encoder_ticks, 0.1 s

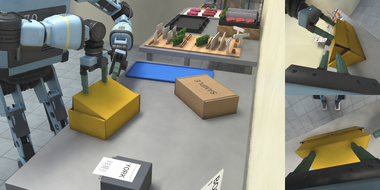R joints 96 8 -98 95 -100 82 -105, 392 37 142, 0 0 -100, -24 97 0, 110. L joints 3 62 -36 124 -140 -7 -76, 350 177 128, 64 -75 -17, -32 -6 -94, 22. Torso joints 489. Base. Camera 1294 -691 659, -60 67 -44, 73 68 2
3137,2134,937,3134,914,2983,855,110,2080,2756,1636,3463,451,1964,1186,22,489,0,0,2048

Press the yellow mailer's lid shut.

3122,2133,923,3132,897,2971,858,110,2081,2755,1635,3463,450,1964,1187,22,489,0,0,2048
